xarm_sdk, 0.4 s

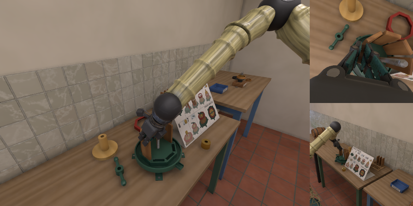R 698 158 166, 51 6 -86, 12 -99 0, 11. Base. Camera 301 409 575, 71 -54 -45, -62 -78 -2
arm.set_servo_cartesian([697.8, 158.1, 166.3, 179.9, -30.7, 7.1])
arm.set_gripper_position(86)
base.move(0.0, 0.0, 0.0)

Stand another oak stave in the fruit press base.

arm.set_servo_cartesian([697.8, 157.9, 164.1, 179.9, -30.7, 7.1])
arm.set_gripper_position(208)
